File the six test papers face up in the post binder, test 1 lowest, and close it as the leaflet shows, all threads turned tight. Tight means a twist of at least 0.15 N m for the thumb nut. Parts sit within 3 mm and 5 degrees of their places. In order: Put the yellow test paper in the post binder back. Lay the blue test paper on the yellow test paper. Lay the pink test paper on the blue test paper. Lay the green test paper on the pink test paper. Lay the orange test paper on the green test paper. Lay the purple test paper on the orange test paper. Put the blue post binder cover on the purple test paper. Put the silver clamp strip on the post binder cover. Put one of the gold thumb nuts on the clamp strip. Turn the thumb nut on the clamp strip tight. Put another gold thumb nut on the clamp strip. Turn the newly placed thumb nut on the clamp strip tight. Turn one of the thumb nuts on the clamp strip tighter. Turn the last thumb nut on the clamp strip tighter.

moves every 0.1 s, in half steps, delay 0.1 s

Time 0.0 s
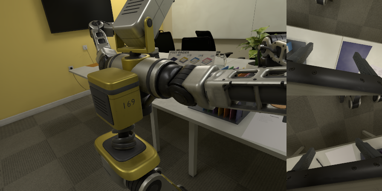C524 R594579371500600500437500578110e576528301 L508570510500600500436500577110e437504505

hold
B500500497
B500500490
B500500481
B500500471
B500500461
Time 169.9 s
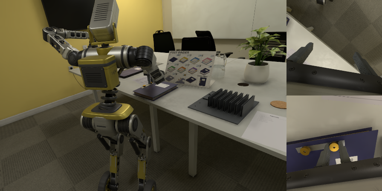C524 R507627600500600499572501570023e520592533 L401570596500600500405500531110e344504553

hold
R497500503502498501514
hold
hold
R499500502500500500500
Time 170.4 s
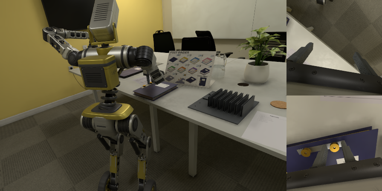C524 R506627600500600499572500570037e519592533 L401570596500600500405500531110e344504553

R500498500500474500500
R503494499500426500500
R503494497500392500500
R503496499498382499500
R500500500498382499500e533478504
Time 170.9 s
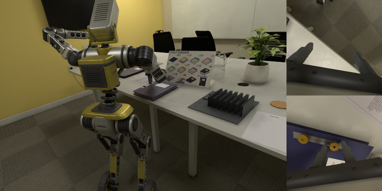C524 R507626600500600499509501600037e525589533 L401570596500600500405500531110e344504553

R500500500500384500500
R501500498500384500500
R500500500498382499500
R500500500498382499500
R500500500498384499500
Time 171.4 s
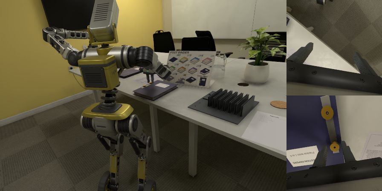C524 R507626600501600500414501551037e532584534 L401570596500600500405500531110e344504553

R500500500500382500500
R502500501500382500500
R500500500498382499500
R500500500498382499500e518474504
R500500500500384500500
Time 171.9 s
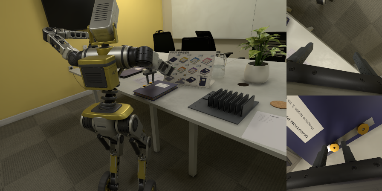C524 R507626600500600500417501445037e537578535 L401570596500600500405500531110e344504553

R500498500500384500500
R500500500498382499500
R500500500498382499500
R501500498500382500500
R500500500500382500500
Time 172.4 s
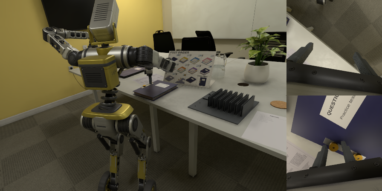C524 R507626600499600500513500401037e540573536 L401570596500600500405500531110e344504553

R500500500501382498500
R500500500500382500500
R500502500498384499500
R502502501498384499500
R500502500500382500500
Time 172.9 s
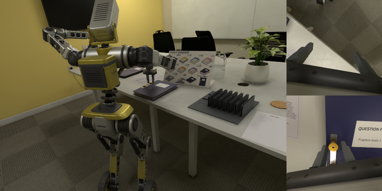C524 R507626600499600499595500468037e541569537 L401570596500600500405500531110e344504553

R500502500500382500500e508480501
R500500500500408500463
R502500501500456500500
hold
hold
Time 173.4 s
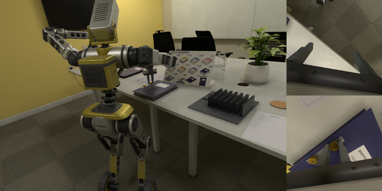C524 R507626600499600500595501532024e542566537 L401570596500600500405500531110e344504553

R500500500500528500500
R500502500500576500500
R502502501500608500500
R502502501502616501500
R502502501502618501500
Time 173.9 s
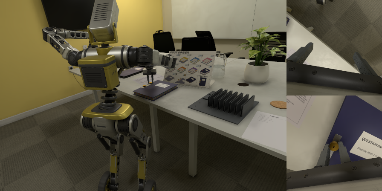C524 R506626600499600500593501463024e541569537 L401570596500600500405500531110e344504553

R502502501500618500500
R503502499500618500500
R504502500500618500500
R503502499500618500500e495512496
R503502499502618501500
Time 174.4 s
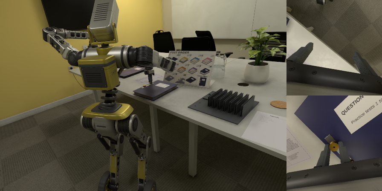C524 R506626600500600501507501400024e539573536 L401570596500600500405500531110e344504553

R503502497502618501500
R503502497500618500500
R502502496500618500500
R502502496499618502500
R500502496499618502500e488516497
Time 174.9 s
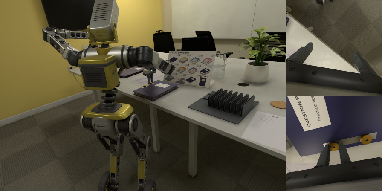C524 R507626600500600501413501451024e536579535 L401570596500600500405500531110e344504553

R500502496499618502500
R500502496499618502500
R498502495499618502500
R497502497499618502500
R497502497499616502500
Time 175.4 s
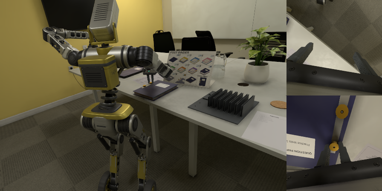C524 R507626600501600500418501557023e532584534 L401570596500600500405500531110e344504553

R496502498499616502500e479518497
R496502498501618503500
R496502498501618503500
R496502500501618503500
R496502500501618503500
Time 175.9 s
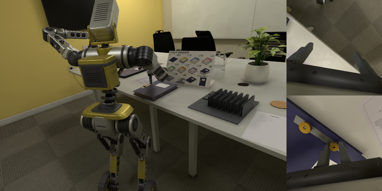C524 R507627600501600499516501599023e525589533 L401570596500600500405500531110e344504553

R496502500502616501500e473518497
R496502500502590501514
R495502502502544501500
hold
hold
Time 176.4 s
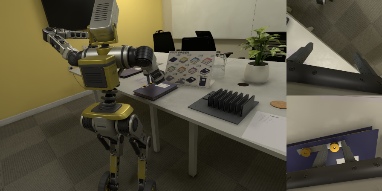C524 R507627600500600499572501569037e520592533 L401570596500600500405500531110e344504553

R500498500
hold
R500500500
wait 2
R503496499500450500500
R503494499500400500500
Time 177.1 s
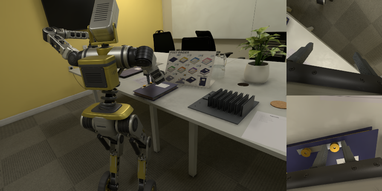C524 R507627600500600499568501573037e521591533 L401570596500600500405500531110e344504553

R503496499498384499500
R501498498498382499500
R500500500500382500500e531476503
R500500500500384500500
R502500501498384499500
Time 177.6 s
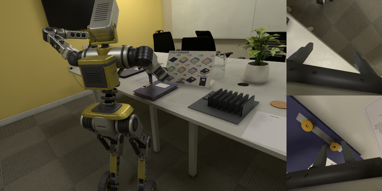C524 R507626600501600500465500594037e530586533 L401570596500600500405500531110e344504553

R500500500498382499500
R500500500500382500500
R500500500500382500500
R500500500498382499500
R500498500498382499500
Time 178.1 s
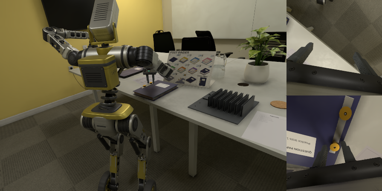C524 R507626600501600500400501509037e535581534 L401570596500600500405500531110e344504553

R500500500498384499500
R500500500500384500500
R500500500500382500500
R500500500500382500500e515478505
R500500500498382499500
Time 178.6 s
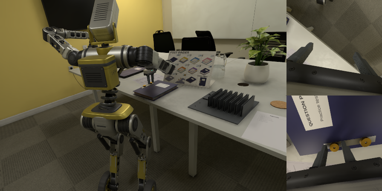C524 R507626600500600501449501414037e539575535 L401570596500600500405500531110e344504553

R500500500498382499500
R500500500500384500500
R500500500500384500500
R500500500500382500500
R500502500500382500500
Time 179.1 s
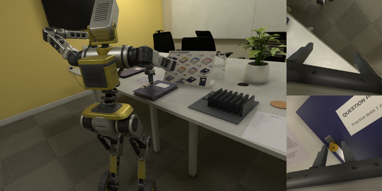C524 R507626600499600500555501416037e541571536 L401570596500600500405500531110e344504553

R500502500501382498500
R502500501501382498500
R500502500498382499500
R500502500498392499463e502484505
R500500500500432500500
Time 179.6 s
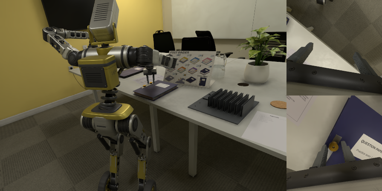C524 R507627600499600499599501512037e542567537 L401570596500600500405500531110e344504553

hold
hold
R503500499500508500500
R503500499500550500500
R502500501500594500500
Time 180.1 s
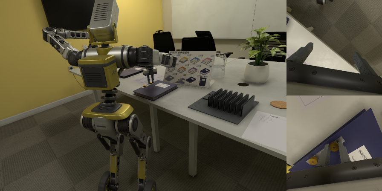C524 R507627600499600500597501525023e542567537 L401570596500600500405500531110e344504553

R502500501500616500500
R503500499502620501500
R503500499502620501500e500510496
R503502499502620501500
R503502499500620500500
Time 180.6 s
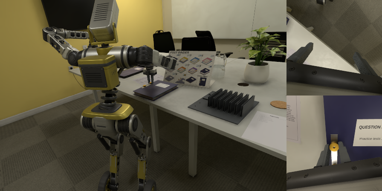C524 R507627600500600500568501427023e541571536 L401570596500600500405500531110e344504553

R503502499499620502500
R503502499502620501500
R503502499500620500500
R503502499500620500500
R502502496500620500500e493514497
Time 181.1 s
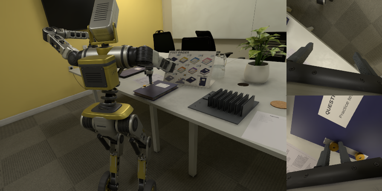C524 R507627600500600501463501407023e538576535 L401570596500600500405500531110e344504553

R502502496500620500500
R502502496500618500500
R502502496500618500500
R500502496499620502500
R500500496499620502500
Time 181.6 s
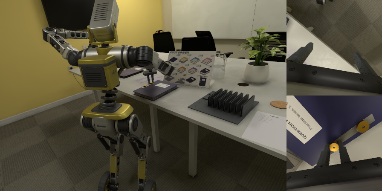C524 R507627600501600501400501492023e535581534 L401570596500600500405500531110e344504553

R499500497499620502500
R499500497502620501500e484518497
R499500497502620501500
R498500499501618503500
R498500499501618503500
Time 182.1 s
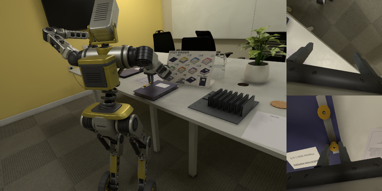C524 R508627600501600500451501587023e529586533 L401570596500600500405500531110e344504553

R498500499501618503500
R498500499502618501500
R497500501502618501500e475518498
R497500501502610501514
R497500501502568501500
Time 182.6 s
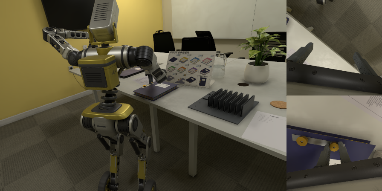C524 R508627600500600499557501582023e522591533 L401570596500600500405500531110e344504553

hold
hold
R500500500500500500500
hold
hold
R501496498500450500500
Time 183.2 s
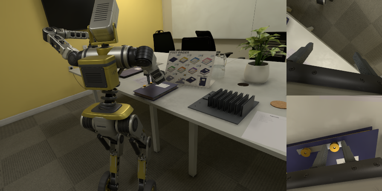C524 R507627600500600499572501570037e521592532 L401570596500600500405500531110e344504553

R503494499500400500500
R503496499500384500500
R500500500498382499500e533476504
R500500500498382499500
R503500499500382500500
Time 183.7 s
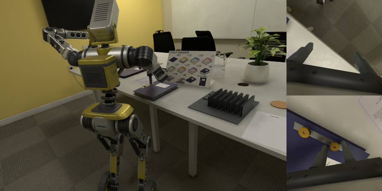C524 R507626600501600499487501599037e529587533 L401570596500600500405500531110e344504553

R500500500500382500500
R500498500498384499500
R500500500498384499500
R500500500500382500500
R500500500500382500500
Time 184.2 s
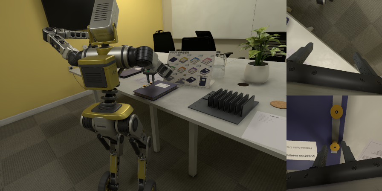C524 R508626599501600500405501531037e534582534 L401570596500600500405500531110e344504553

R500500500498382499500
R500500500498382499500e517474506
R500500500500384500500
R500500500500384500500
R500500500498382499500
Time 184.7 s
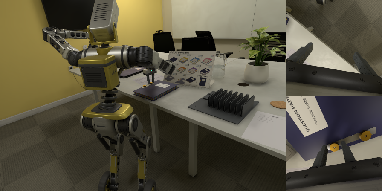C524 R508626599500600501430501428037e539576535 L401570596500600500405500531110e344504553

R502498501498382499500
R500500500500382500500
R500500500500382500500
R500502500500382500500
R500502500500384500500
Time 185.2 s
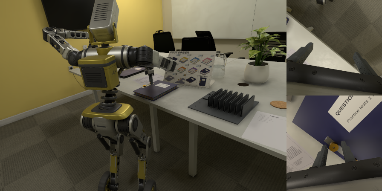C524 R507626599499600500535500406037e541572535 L401570596500600500405500531110e344504553

R500502500501384498500
R500502500501382498500
R500502500498390499463
R500502500498432499500
R500500500500476500500
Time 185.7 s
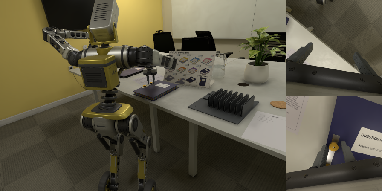C524 R507627600499600500599501483023e542569536 L401570596500600500405500531110e344504553

hold
R502500501500510500500e501494503
R502500501500550500500
R502500501502594501500
R502500501502616501500
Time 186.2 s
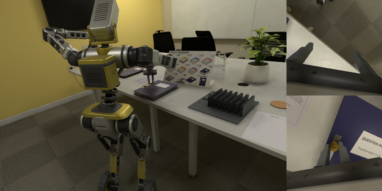C524 R507627600499600500593501463023e542569536 L401570596500600500405500531110e344504553

R503500499502618501500
R503500499502618501500
R501500498500618500500
R501500498500618500500e495512498
R501502498500618500500
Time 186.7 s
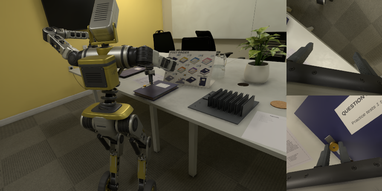C524 R507627600500600501507501400023e540574535 L401570596500600500405500531110e344504553

R501502498502618501500
R501502498502618501500
R499502497499618502500
R499502497499620502500
R499500497499618502500
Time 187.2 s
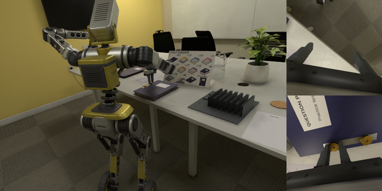C524 R508627600501600501413501451023e537579534 L401570596500600500405500531110e344504553

R500500496499618502500e488516497
R497500497500618500500
R497500497502618501500
R497500497501618503500
R497500497501618503500
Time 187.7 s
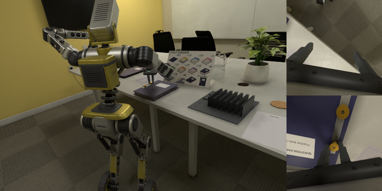C524 R508627600501600500418501557023e532584533 L401570596500600500405500531110e344504553

R496500498499618502500
R496500498501618503500e477518497
R496500498501618503500
R496500498501618503500
R496500500502618501500
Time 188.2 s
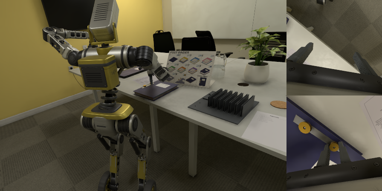C524 R508627600500600499516501599023e525589532 L401570596500600500405500531110e344504553

R496500500502610501514e473518497
R496500500502568501500
R498500499500524500500
hold
hold
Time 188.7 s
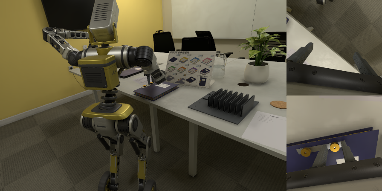C524 R507627599500600499572501570037e521592532 L401570596500600500405500531110e344504553

hold
R502498501500450500500
R504494502500400500500
R502496501500384500500
R501500498498382499500
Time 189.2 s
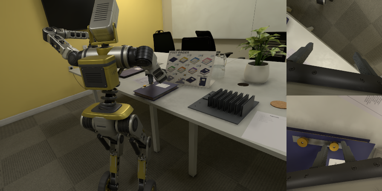C524 R508626599500600499520500598037e526589533 L401570596500600500405500531110e344504553

R500500500498382499500e531476503
R500500500500384500500
R500500500500384500500
R500500500498382499500
R500502500498382499500
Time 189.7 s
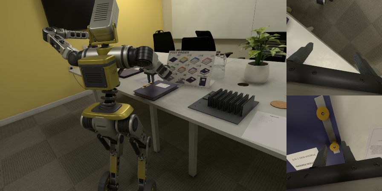C524 R508626599501600500421501561037e533584533 L401570596500600500405500531110e344504553

R502502501498382499500
R500502500498382499500
R500502500500392500463
R500502500500432500500
hold
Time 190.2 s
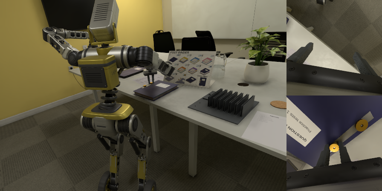C524 R508627599501600501405501470024e537579534 L401570596500600500405500531110e344504553

hold
R500500500500508500500
R500500500500546500500
R500500500500588500500e492508499
R500500500500608500500
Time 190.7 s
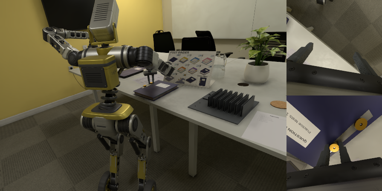C524 R508627599501600500400501502024e536580534 L401570596500600500405500531110e344504553

R500500500502610501500
R500500500502610501500
R502500501502610501500
R502500501501612503500
R502500501499612502500
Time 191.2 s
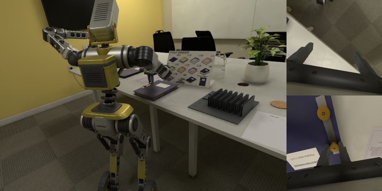C524 R508627600500600500451500587024e530586533 L401570596500600500405500531110e344504553

R501502498500612500500e481516498
R501502498500612500500
R500500500500610500500
R498500499500602500500
R498500499501564498500
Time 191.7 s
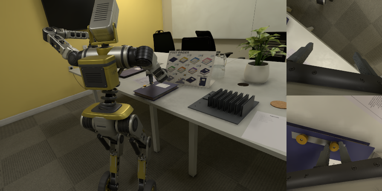C524 R508627599500600499550501587025e524590532 L401570596500600500405500531110e344504553

R500500500500522500500
R500500500
R500500500500500500500
R500500500500500500514
hold
